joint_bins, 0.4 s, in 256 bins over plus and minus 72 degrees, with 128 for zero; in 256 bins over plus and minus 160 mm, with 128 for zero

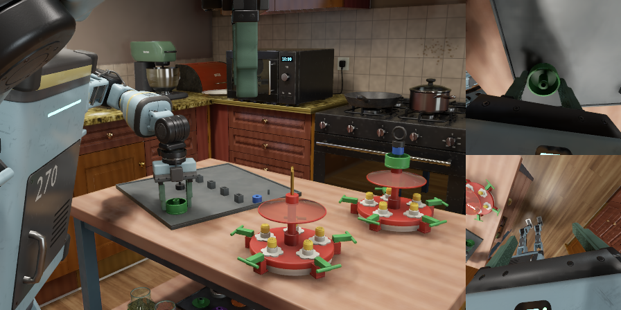R joints 140 45 -89 91 118 -115 52, 423 -266 423, 0 0 -100, 0 -100 0, 110. L joints 99 92 -108 137 73 -74 -29, 262 392 30, 0 0 -100, 97 25 0, 59. Torso joints 491. Base. Camera 399 -795 473, 2 97 -25, 100 -2 -2

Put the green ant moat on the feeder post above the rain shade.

128 128 128 128 128 128 128 255 130 128 131 129 131 125 128 126 128 128 128 128
